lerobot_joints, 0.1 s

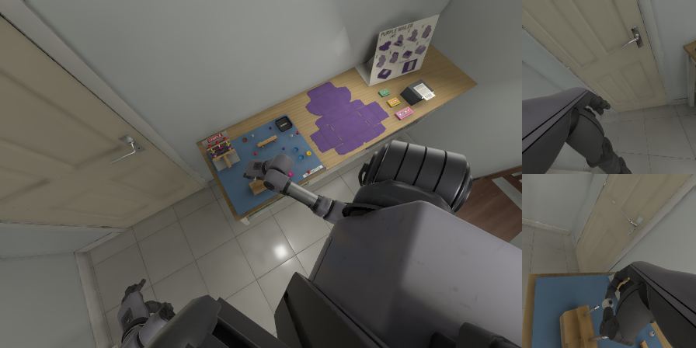R joints -22 2 110 12 -53 -18, 345 -251 985, 0 0 -100, 97 26 0, 4, tips 15 32 108, 22 57 109, 5 44 66, -12 41 59, -27 39 53. L joints -14 6 128 4 -77 4, 390 290 1127, 0 0 -100, -100 0 0, 96, tips 15 12 123, 26 -105 124, 5 -106 125, -16 -106 122, -40 -102 103. Torso joints 738. Base. Camera 187 -45 1822, 16 -27 -95, -86 -51 0
{"right_j1.pos": -21.9, "right_j2.pos": 1.6, "right_j3.pos": 110.5, "right_j4.pos": 12.1, "right_j5.pos": -53.0, "right_j6.pos": -18.1, "right_grip.pos": 4, "right_thumb_x.pos": 15.3, "right_thumb_y.pos": 31.8, "right_thumb_z.pos": 107.8, "right_index_x.pos": 21.8, "right_index_y.pos": 57.1, "right_index_z.pos": 109.5, "right_middle_x.pos": 5.0, "right_middle_y.pos": 43.9, "right_middle_z.pos": 66.3, "right_ring_x.pos": -11.5, "right_ring_y.pos": 41.0, "right_ring_z.pos": 59.2, "right_little_x.pos": -27.4, "right_little_y.pos": 38.6, "right_little_z.pos": 53.5, "left_j1.pos": -13.7, "left_j2.pos": 6.3, "left_j3.pos": 128.1, "left_j4.pos": 4.1, "left_j5.pos": -77.2, "left_j6.pos": 4.0, "left_grip.pos": 100, "left_thumb_x.pos": 15.0, "left_thumb_y.pos": 12.0, "left_thumb_z.pos": 123.1, "left_index_x.pos": 25.9, "left_index_y.pos": -105.4, "left_index_z.pos": 124.4, "left_middle_x.pos": 5.0, "left_middle_y.pos": -106.2, "left_middle_z.pos": 125.3, "left_ring_x.pos": -16.1, "left_ring_y.pos": -106.4, "left_ring_z.pos": 121.7, "left_little_x.pos": -39.7, "left_little_y.pos": -102.0, "left_little_z.pos": 103.2, "t1.pos": 738.0, "forward.pos": 0.0, "left.pos": 0.0, "turn_left.pos": 0.0}

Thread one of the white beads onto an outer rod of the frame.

{"right_j1.pos": -22.3, "right_j2.pos": 0.4, "right_j3.pos": 110.2, "right_j4.pos": 11.4, "right_j5.pos": -52.3, "right_j6.pos": -18.8, "right_grip.pos": 0, "right_thumb_x.pos": 16.3, "right_thumb_y.pos": 35.2, "right_thumb_z.pos": 106.6, "right_index_x.pos": 21.8, "right_index_y.pos": 53.7, "right_index_z.pos": 107.9, "right_middle_x.pos": 5.0, "right_middle_y.pos": 43.9, "right_middle_z.pos": 66.2, "right_ring_x.pos": -11.4, "right_ring_y.pos": 41.1, "right_ring_z.pos": 59.1, "right_little_x.pos": -27.1, "right_little_y.pos": 38.6, "right_little_z.pos": 53.4, "left_j1.pos": -13.7, "left_j2.pos": 6.3, "left_j3.pos": 128.1, "left_j4.pos": 4.1, "left_j5.pos": -77.2, "left_j6.pos": 4.0, "left_grip.pos": 100, "left_thumb_x.pos": 15.0, "left_thumb_y.pos": 11.9, "left_thumb_z.pos": 123.1, "left_index_x.pos": 25.9, "left_index_y.pos": -105.4, "left_index_z.pos": 124.4, "left_middle_x.pos": 5.0, "left_middle_y.pos": -106.2, "left_middle_z.pos": 125.3, "left_ring_x.pos": -16.1, "left_ring_y.pos": -106.4, "left_ring_z.pos": 121.7, "left_little_x.pos": -39.7, "left_little_y.pos": -102.0, "left_little_z.pos": 103.2, "t1.pos": 738.0, "forward.pos": 0.0, "left.pos": 0.0, "turn_left.pos": 0.0}
